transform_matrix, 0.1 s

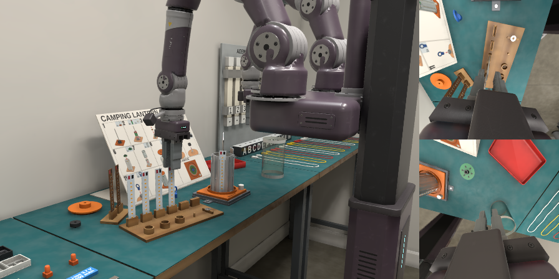R 389 -297 217, -1 1 -100, 50 -87 -1, 14. L 363 187 150, 0 0 -100, -98 19 0, 22. Base. Camera -304 978 407, 56 -81 -18, -82 -57 2
right matrix: 0.868 0.496 -0.012 0.389 0.496 -0.868 0.006 -0.297 -0.007 -0.012 -1.000 0.217; gripper: 0.014
left matrix: -0.188 -0.982 0.000 0.363 -0.982 0.188 0.003 0.187 -0.003 0.000 -1.000 0.150; gripper: 0.022
base: 0.000 0.000 0.000

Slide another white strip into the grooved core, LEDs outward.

right matrix: 0.868 0.496 -0.012 0.389 0.496 -0.868 0.007 -0.297 -0.007 -0.012 -1.000 0.217
left matrix: -0.188 -0.982 0.005 0.362 -0.982 0.188 0.003 0.187 -0.004 -0.005 -1.000 0.140
